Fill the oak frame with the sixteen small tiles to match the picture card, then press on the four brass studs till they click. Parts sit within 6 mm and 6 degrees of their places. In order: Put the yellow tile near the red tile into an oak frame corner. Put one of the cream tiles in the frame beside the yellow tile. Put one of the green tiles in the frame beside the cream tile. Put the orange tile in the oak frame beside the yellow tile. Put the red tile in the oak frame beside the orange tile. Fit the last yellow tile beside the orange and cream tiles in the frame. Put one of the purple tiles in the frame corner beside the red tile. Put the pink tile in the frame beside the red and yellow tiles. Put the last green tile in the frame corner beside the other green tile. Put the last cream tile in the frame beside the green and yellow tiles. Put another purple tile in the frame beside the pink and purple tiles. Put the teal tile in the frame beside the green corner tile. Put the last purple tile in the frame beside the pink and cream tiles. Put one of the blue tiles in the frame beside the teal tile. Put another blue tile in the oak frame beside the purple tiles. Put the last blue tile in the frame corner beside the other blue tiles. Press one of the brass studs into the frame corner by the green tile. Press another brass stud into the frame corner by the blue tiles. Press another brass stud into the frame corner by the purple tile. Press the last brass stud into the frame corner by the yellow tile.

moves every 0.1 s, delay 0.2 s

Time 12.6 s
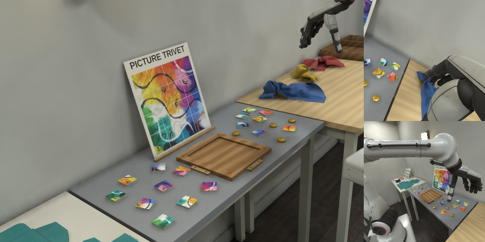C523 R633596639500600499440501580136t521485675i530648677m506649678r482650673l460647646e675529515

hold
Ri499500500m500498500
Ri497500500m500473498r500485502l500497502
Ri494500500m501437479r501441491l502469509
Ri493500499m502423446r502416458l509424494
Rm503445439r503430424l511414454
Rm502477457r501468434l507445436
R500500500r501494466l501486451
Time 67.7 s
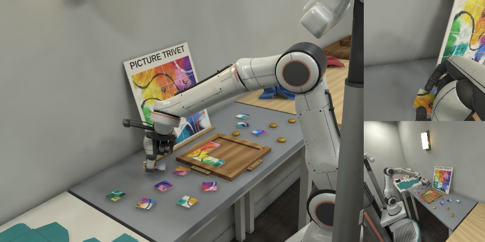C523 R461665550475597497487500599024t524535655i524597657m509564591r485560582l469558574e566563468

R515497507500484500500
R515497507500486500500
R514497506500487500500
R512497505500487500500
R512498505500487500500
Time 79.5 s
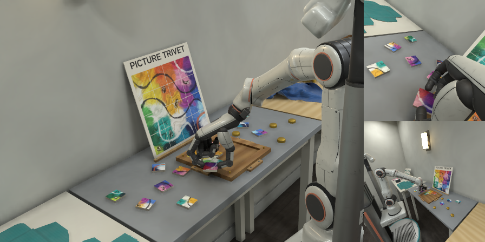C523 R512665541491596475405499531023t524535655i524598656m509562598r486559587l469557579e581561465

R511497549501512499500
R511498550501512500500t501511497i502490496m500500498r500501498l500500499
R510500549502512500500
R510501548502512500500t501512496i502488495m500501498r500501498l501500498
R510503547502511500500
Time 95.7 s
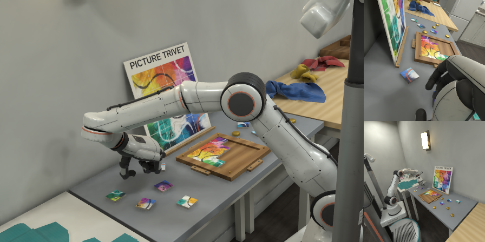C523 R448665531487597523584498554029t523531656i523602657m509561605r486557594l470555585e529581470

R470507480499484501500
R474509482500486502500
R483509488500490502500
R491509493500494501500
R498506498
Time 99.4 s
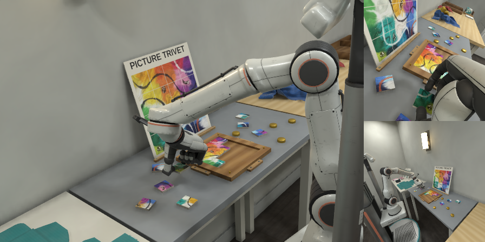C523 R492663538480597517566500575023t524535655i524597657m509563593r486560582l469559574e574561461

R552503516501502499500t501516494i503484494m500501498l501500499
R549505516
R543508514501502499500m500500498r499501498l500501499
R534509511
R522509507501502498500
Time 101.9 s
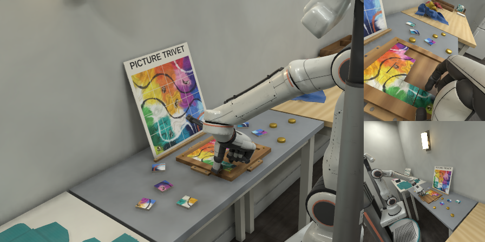C523 R525671546482597519569499572029t524532655i524601658m509565588r486562579l469560572e589561453

hold
Rt499498500r501500500l499500500
hold
Rt499499500
hold
Rt499498503i499501500r499500500l501500500
R499496499
R497492496t499497503
R492488489500499500500t500499500i500501500m500499502r500499501l501499501
R486485482t501501499m500499507r500498506l502497506
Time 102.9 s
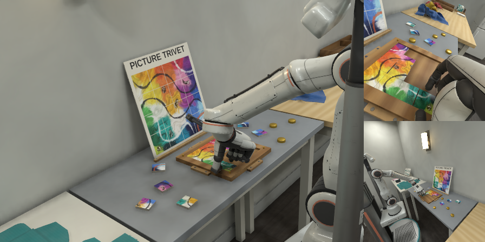C523 R524669545482597519569499572033t522529658i523602658m509565588r486561579l468560572e590561452

R478485473500498501500t501502498m500499508r500498505l501498505
R473489466499498501500m500500508r500498509l501498508
R470493463499498500500i500499500m500500508r500500505
R468496462499498500500m500499507r500501505l500500504
R467500460498497500500m500498506r500500503l500500502
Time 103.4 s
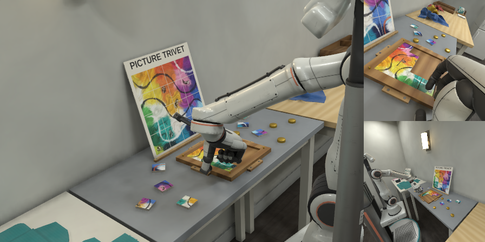C523 R510663529481596519567498574030t523531656i523602658m509563601r486559589l469556581e592561454

R469503461498497500500l501500502
R470506462r500499502
R471509464498498501500r500499502l501499502
R475512470498497501500
R482514477r500499502
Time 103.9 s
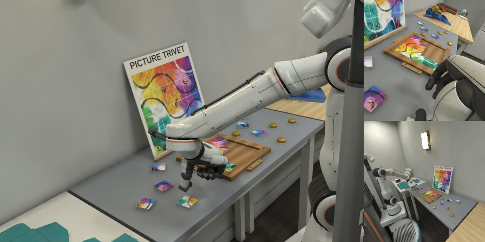C523 R494665510482596519565498576029t523531656i523602658m509561605r486558592l470556584e581561458

R489513486r500499501
R496510495
R500505499
hold
hold
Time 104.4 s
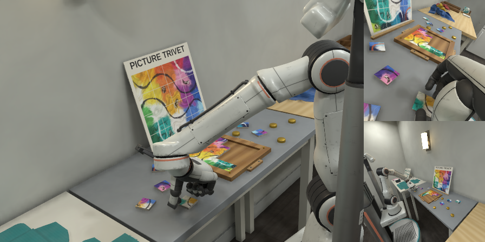C523 R488671503481597517564499577029t523531656i523601658m509561605r486557594l470555585e574561458

R501500501
hold
R501503500
R501506500
R501508500
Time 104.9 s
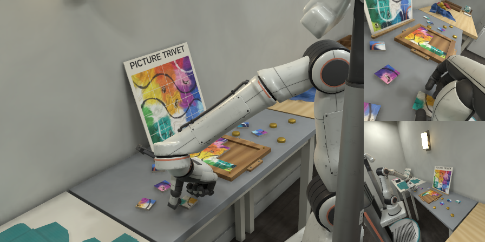C523 R488672503481597517563499577029t523531656i523601658m509561605r486557594l470555585e574561458

R501507500t500503499i500498499
R501504500t501505499i501496499
R501502500i501496499
Rt500503500i500495500
Rt500503499i500498499
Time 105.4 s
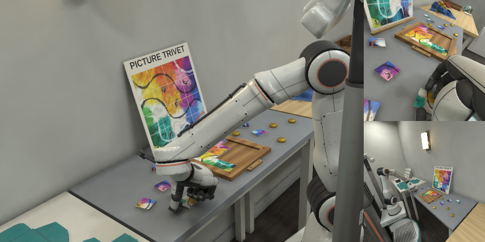C523 R489675503481597517563499577024t524535655i524598657m509561605r486557594l470555585e572562458

Rt500504499i501496499m500500498r500500498l500500498
Rt500505498i501496498m500500497r500501496l500501497
Rt500505499m500500496
R501499501r500501497l501501498
R501495502500499500500m500500498
R501490505500497500500
R501486513500493500500
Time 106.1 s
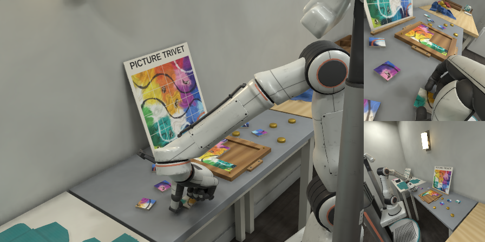C523 R489675503481597517563499578023t524535655i524598656m509561601r486558590l470556581e573561458

R501484521500489501500t501506498i501495498m500501498r499500498l500500498
R503485527500486501500
R506487531501483500500t501508498i501493498m500500497r500501497l500500498
R509489532501482500500
R512491532501482500500
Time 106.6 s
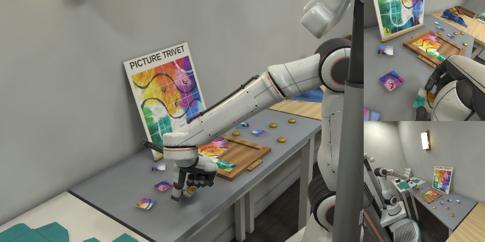C523 R489668513478597512547500588024t524535655i524598656m509562599r486558588l470557579e585561457

R514493530502482501500t501509497i501491497m500501498r500500498l500501498
R516493530502482501500
R519494528501482501500t500510497i501490497m500501498r499501498
R520496527501482501500t500511496i501489496m500500498l501500499
R520497524502483500500
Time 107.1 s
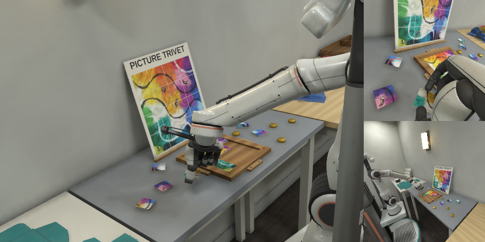C523 R496664529475597503514500599023t524536655i524598657m509563595r486559585l469558577e598562449

R519497522502484500500t501512496i502488496m500500498r500501498l501500498
R517497519501486500500
R514498515501489501500t501514495i502487495m500500498r500501498l500501498
R513498514501490501500
R514499514501491500500t501515495i502486494m500501498r500500498
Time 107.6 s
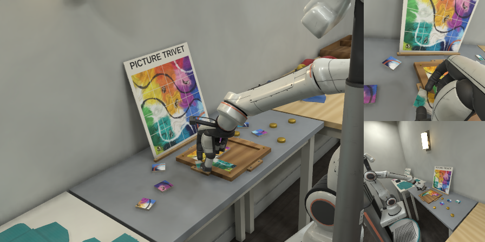C523 R505663540475597495483500599023t524536655i524598657m509563593r486560583l470558575e598563442

R513499514501491500500
R513500513501491500500t501516495i503485494r500501498l500501499
R512500512501490500500
R512501512501490500500
R513502514500489500500t501516494i502484494m500500498l501500499
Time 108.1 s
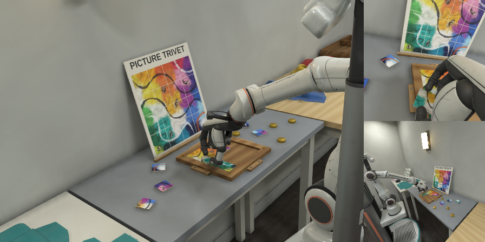C523 R512663547476597491463500593024t524536655i524598657m509564591r486561580l469559573e593563441

R514502515500488500500
R515503516500486500500
R516504519501484500500
R516506521501484500500
R514508519500485500500
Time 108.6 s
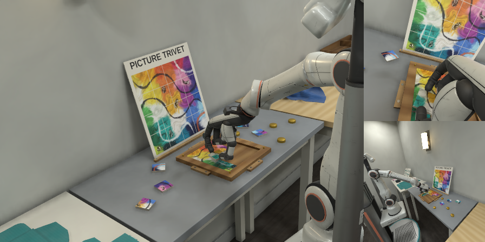C523 R519664554478596486444499583024t524536655i524598657m509564589r486561580l469559572e585561451

R510509515500488500500
R506509509500493500500
R503507504
R501504501
hold
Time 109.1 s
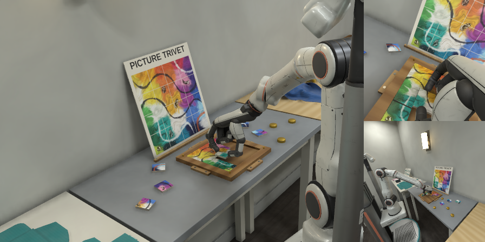C523 R524668561481596482427499569024t524536655i524598657m509564589r486561580l469559572e582561464

hold
hold
hold
R502501500498499501500
R502503500496499503500
R502504500497500503500
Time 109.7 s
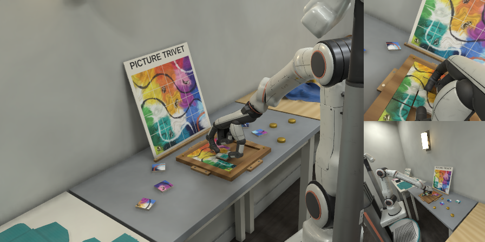C523 R525669561481596481427499569024t524536655i524598657m509564589r486561580l469559572e582561465

R500504500t501512496i502488496
R497503499t500504499i500496499
R495501499t500499500i500501500
Rt500498500
Rt500498500i500503500
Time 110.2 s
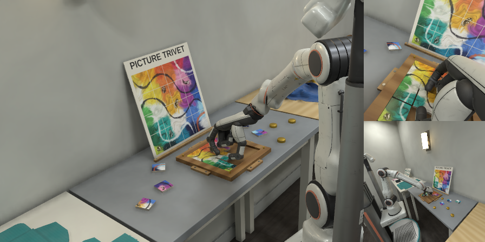C523 R524671561478595478427499569024t524536655i524598657m509564589r486561580l469559572e581561468

R500500500t500498500
Rt500498500
R500499499t500498500i500502500
R498495498t500498501i499504501
R495490496i499503501m500499503r500499502l500499502
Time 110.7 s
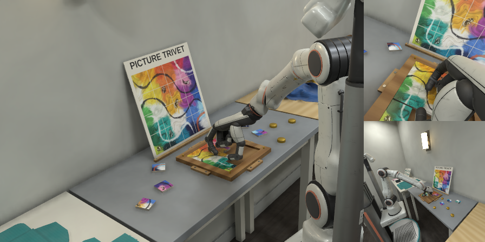C523 R523671561478595478427499569028t524533655i524601657m509564589r486561580l469559572e581561468

R487486490500501500500i499501500m500499508r500498506
R477484483500502500500t499500500i500499500m500497511r500498505l501497507
R465486476501502499500m500498510r500498509l501499504
R458489471501503499500i500499500m500500508l501498507
R456492469501503499500m500501505r500499507l501499506
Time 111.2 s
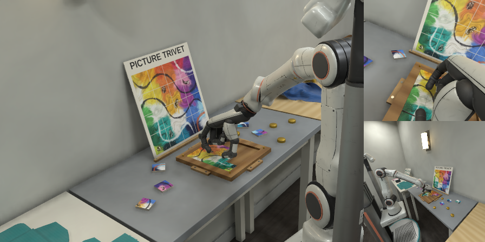C523 R513665555478595479429499570029t523531656i523603658m509561600r486558586l469557578e582561460

R455495468501503500500r500500503
R454498468501504501500r500500502
R455500468501504501500m500500501l500500501
R455504468501503500500
R456507469501503500500
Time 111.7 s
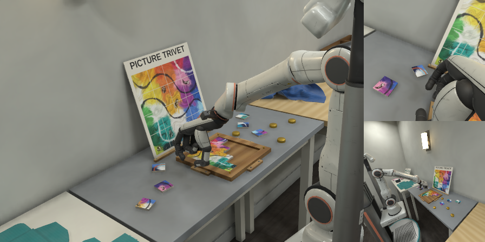C523 R488663538479596482434500575029t523532656i523602658m509562605r486558593l470556584e586561454

R463511474501503501500
R470513479
R482513487500501501500
R492511494
R499506498
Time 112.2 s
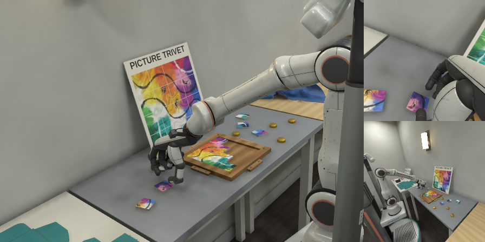C523 R470669527480597485437499578029t523532656i523602658m509562605r486558593l470556584e581561459

R501502499
hold
hold
hold
hold
hold
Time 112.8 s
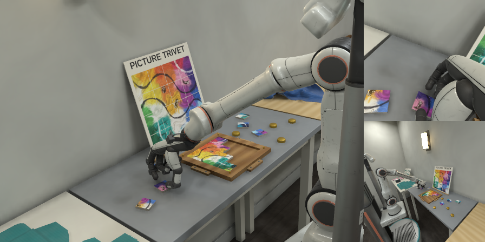C523 R470671526479597485437499578029t523532656i523602658m509562605r486558593l470556584e580561459

R501499501
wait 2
R501500500
hold
R501502500
R501505499500501500500
R501507499
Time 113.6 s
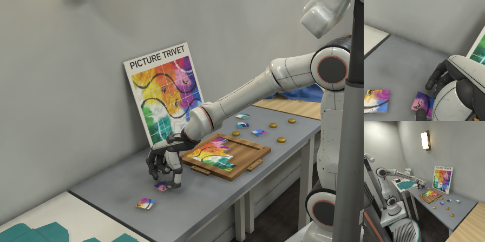C523 R470671526479597485437499578029t523532656i523602658m509562605r486558593l470556584e580561460

R501507500500501500500
R501505501t501504499i501495499
R501503500
Rt501504499
Rt500499500i500495500
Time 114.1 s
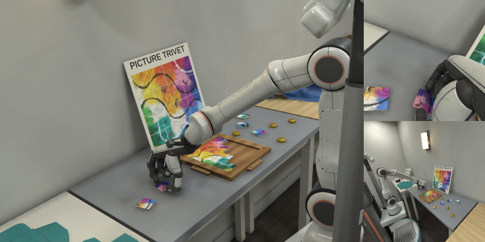C523 R470675526479597485438499579025t523534655i524598657m509562605r486558593l470556584e579561460

Rt500501500i501496498m500500499r500500499l500500499
Rm500500497r500500497l501500498
Rt501505498i501495499m500500496l501500497
Rm500500496r500500497
R501498500t500506498i500494499m500500497r499501497l500501498
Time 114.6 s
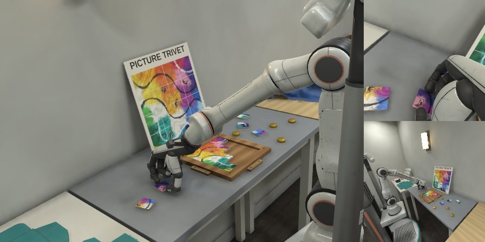C523 R470675526479597485438499579024t523534655i524596656m509562603r486557591l470556582e579561460

R503494501500501500500t500507498m500500497l500501498
R507489506500504500500i501493498m500500497r500501497l500501498
R512485512500508500500t500508497i501492497m500500496r500501496l500501497
R519484518500512500500t501509497i502491497m500500496r500501496l501501497
R524485524500515500500t501510497m500500496r500501496l501501497
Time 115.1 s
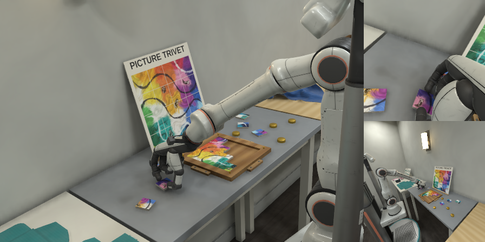C523 R474670530478596486446499584024t523534655i524596657m509562597r486559586l469557578e582561458

R527487527500517500500i502490496m500501496r500501496l500501497
R529490528500518499500t500511497i501489496
R529493528500518499500t501511497
R529494528501518499500t501512496i502488495r499500500
R528495528501518499500t501513496
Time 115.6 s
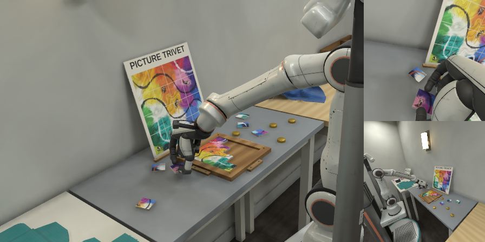C523 R488665544474596493475500597024t523534655i524596657m509563592r486560582l469559574e587561454

R528496528501518499500i502487495
R528497528500518499500t501514495r500501500
R528497528500519499500t501515495i502486494
R528498528501519498500
R528499527501518498500t501516495i503485494m500501499r500501499l501500499
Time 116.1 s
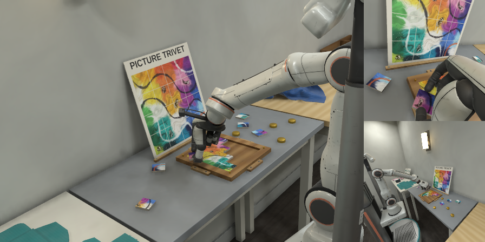C523 R503663559473596502509500600024t524534655i524596657m509563592r486560582l469559574e586561454

R528499528501518499500
R527500528501518499500t501517494i503483493m500501498r500501498
R528501528500519499500l500501499
R527502528500519499500
R527504527501518499500
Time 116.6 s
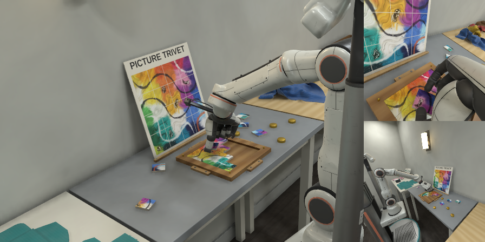C523 R517663573475596510538500592025t524534655i524596657m509564590r486561581l469559573e582561459

R527505527501518499500
R525506525501517499500
R521508521501514499500
R515510515500510499500
R509509509500506499500
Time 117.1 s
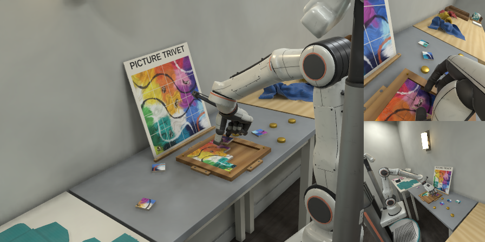C523 R530666587480596517565500576025t524534655i524596657m509564590r486561580l469560573e576562468

R504507503501503499500
R502503501t501515495i502485494m500500499r500500499l500500499
Rt501510497i501489496
Rt501508497i501491496
hold
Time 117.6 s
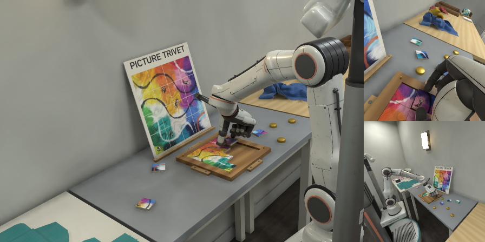C523 R533669590482597519569499573025t524534656i524596657m509564589r486561580l468560572e574563472

hold
Rt500509497i501492497
R500499498
hold
hold
hold
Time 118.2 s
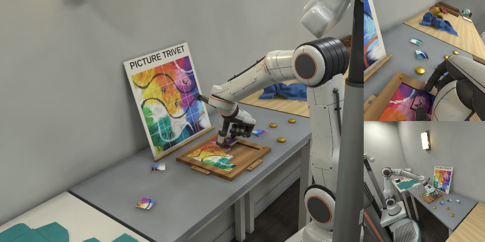C523 R533669589482597519569499573025t524534655i524596657m509564589r486561579l468560572e574562471

R502501500
R503503500
R502505500
R501505500t500507498i501494498
R499502501t500502499i500498499
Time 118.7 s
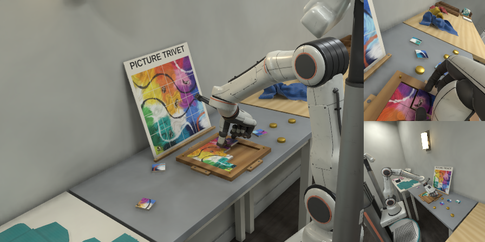C523 R533670589482597519569499573025t524534655i524596657m509564589r486561579l468560572e574563472

R498500502t500499500i500501500
R498500502t500498500
Rt500497500i500502500
Rt500497500i500503500
Rt500497500
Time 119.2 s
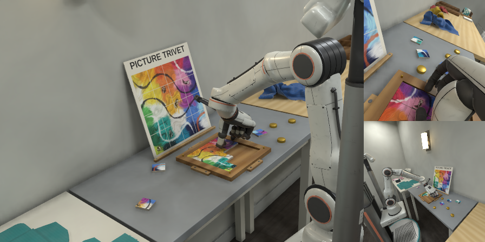C523 R533671590482597519569499573027t524532655i524597657m509564589r486561579l468560572e573563473

Rt500497500
Ri499501500
R500498500t498497503i499503500
R501495501t498497504
R502491505t498497504
R506487515t500499502m500500501r500500501l500500501
